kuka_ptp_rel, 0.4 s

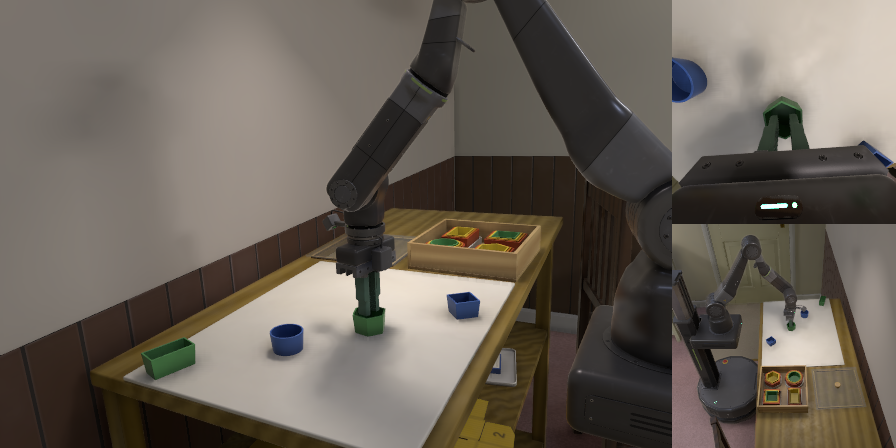R joints -12 44 97 0 39 21, 516 31 874, 0 0 -100, -16 -99 0, 15. Torso joints 481. Base. Camera 70 786 1243, 54 -81 -24, -84 -54 -6

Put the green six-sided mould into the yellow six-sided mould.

PTP_REL {A1 0.00, A2 1.99, A3 0.07, A4 0.00, A5 -2.04, A6 0.00}
